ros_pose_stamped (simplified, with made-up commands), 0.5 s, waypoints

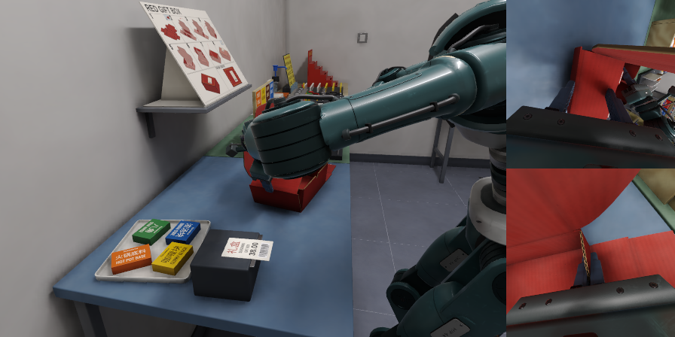R 526 -102 19, 62 4 -78, 7 -100 1, 2. L 475 116 95, 19 -58 -79, 4 -80 60, 58. Base. Camera 67 801 453, 53 -76 -38, -83 -55 -4
right_pose: {position: {x: 0.5262, y: -0.1019, z: 0.0190}, orientation: {x: -0.943, y: -0.033, z: -0.331, w: 0.008}}
right_gripper: {position: 0.0024}
left_pose: {position: {x: 0.4746, y: 0.1164, z: 0.0952}, orientation: {x: 0.945, y: 0.050, z: 0.082, w: 0.311}}
left_gripper: {position: 0.0577}
base: {forward: 0.0000, left: 0.0000, turn_left: 0.000}

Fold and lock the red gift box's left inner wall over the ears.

right_pose: {position: {x: 0.5231, y: -0.0984, z: 0.0010}, orientation: {x: -0.941, y: -0.037, z: -0.335, w: 0.010}}
right_gripper: {position: 0.0000}
left_pose: {position: {x: 0.4766, y: 0.1074, z: 0.0738}, orientation: {x: 0.935, y: 0.053, z: 0.080, w: 0.343}}
left_gripper: {position: 0.0592}
base: {forward: 0.0001, left: -0.0003, turn_left: -0.001}
